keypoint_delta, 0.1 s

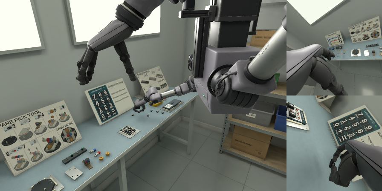R -60 705 1319, -9 96 25, -100 -9 1, 3, tips 15 34 108, 22 59 110, 5 44 63, -12 43 56, -28 40 51. L -90 128 428, 0 100 0, 100 0 -4, 96, tips 15 12 123, 26 -105 124, 5 -106 125, -16 -106 122, -40 -102 103. Base. Camera 759, -1 39 92, 100 3 0

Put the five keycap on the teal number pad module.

R492494477479502485490503472t501507497i500493496m500500500r500500500l500500500 L500500500
